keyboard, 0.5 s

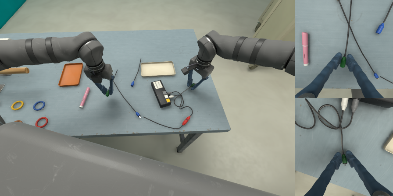R 237 579 439, 0 100 0, -62 0 78, 12. L -192 547 380, 2 100 -1, 100 -2 -9, 13. Camera 612, 0 85 53, 100 0 0

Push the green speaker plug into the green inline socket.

R> a14 r36 s8 i3 q5 j5 x12 L> d85 r50 w57 k5 e6 l11 x13
